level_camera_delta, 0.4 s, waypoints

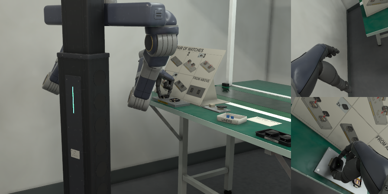R 99 377 1860, 0 100 0, 85 0 53, 26, tips 14 18 125, 15 74 125, 6 45 63, -10 43 56, -22 41 51. L -279 271 1998, 0 100 0, -58 0 -81, 96, tips 15 12 123, 21 -106 124, 4 -106 125, -13 -107 122, -28 -104 102. Base. Camera 411, 0 21 98, 100 0 0

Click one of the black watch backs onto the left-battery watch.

R500501500500500500508t500494500i500504500m500500500r500500500l500500500 L500500500 B500500500
